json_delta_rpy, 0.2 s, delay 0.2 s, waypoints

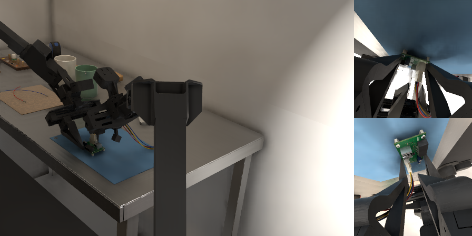R 320 66 58, -7 76 -64, -100 -5 5, 20. L 309 72 17, -2 -76 -65, 100 -2 -1, 39. Camera -224 -704 520, 68 61 -41, 70 -71 9

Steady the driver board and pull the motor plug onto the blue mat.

{"right": {"position": {"x": 1.4, "y": -1.4, "z": -6.0}, "rotation": {"roll": -0.5, "pitch": -0.3, "yaw": -0.1}}, "left": {"position": {"x": 0.9, "y": 0.1, "z": 0.6}, "rotation": {"roll": -0.4, "pitch": -0.5, "yaw": -0.5}, "grip": 0.51}}
